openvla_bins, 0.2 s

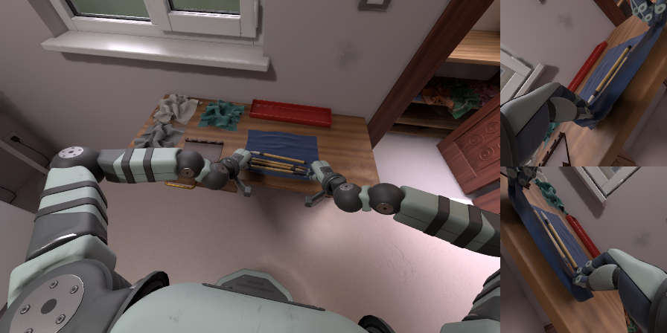R 208 32 657, -5 27 96, -10 -96 27, 0, tips 13 36 105, 19 42 106, 7 42 107, -10 36 101. L -10 -2 676, 16 30 94, -42 88 -21, 0, tips 12 -37 105, 17 -45 106, 5 -42 107, -10 -39 102. Base. Head 10 55. Camera 1407, 0 -57 -82

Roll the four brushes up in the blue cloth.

129 123 131 106 134 132 1 128 128 128 128 128 128 128 128 128 128 128 128 128 123 130 108 115 126 0 128 126 126 127 129 127 128 128 128 128 128 128 128 128 128 128 128
